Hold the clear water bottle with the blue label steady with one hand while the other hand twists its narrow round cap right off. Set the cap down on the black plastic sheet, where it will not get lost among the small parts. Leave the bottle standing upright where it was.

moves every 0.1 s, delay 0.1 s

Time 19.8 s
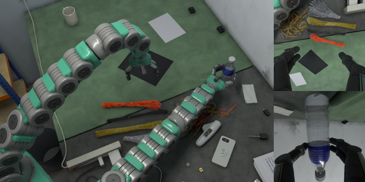C558 R582833478565519573425500567056t500461646i512533647m488535647e495811380 L476787447500600500402500483105t500562645i512440646m488440646e424716413

Rt500524494i500485496m500484496
Ri500484496m500483496 Lt500498500i500502500m500501500
Rt500523494i500482496m500481496 L500500500500503500500t500496501i500503501m500503501
R500498500i500482496 L500500500500507500500t500499500i500501500m500501500
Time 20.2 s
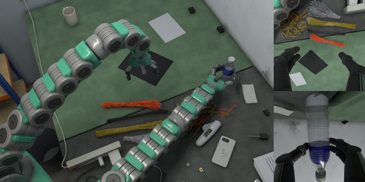C558 R582834478565519573425500567050t500466645i512532646m488533646e495811380 L476787447500600500401500483103t500561645i512440646m488440646e424716413

R500495500 L500500500500512500500t500499500i500502500m500502500
R500490500 L500500500500516500500t500492501i500507501m500506501
R498482500 L500500500500521500500t500498500i500503500m500503500
R496472499 L500500500500526500500i500501500m500501500
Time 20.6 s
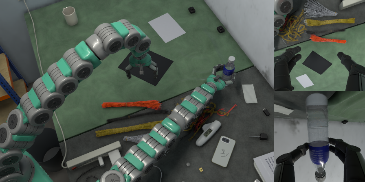C558 R582832478565519573425500567048t500466645i512530646m488531646e495808380 L476787447500600500400500502095t500556646i512444647m488444647e424716413

R490474497 L500500500500525500500t500496500i500504500m500504500
R484479495 L500500500500520500500t500498499i500503499m500503499
R479487495499499501500 L500500500500516500500i500499500m500499500
R477487494 L500500500500516500500t500493500i500506500m500506500
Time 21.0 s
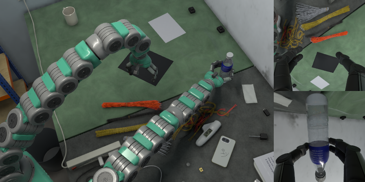C558 R577822476565518574425500566048t500466645i512530646m488531646e493790381 L476787448500600500406500533088t500553646i512448647m488447647e424716413

R471491492500498500500 L500500500500518500500t500499500i500502500m500503500
R462498490500497500500 L500500500500521499500t500497500i500504500m500504500
R457500487500497500500 L500500500500524499500t500503500
R451502487499496500500 L500500500500526500500t500501500m500501500
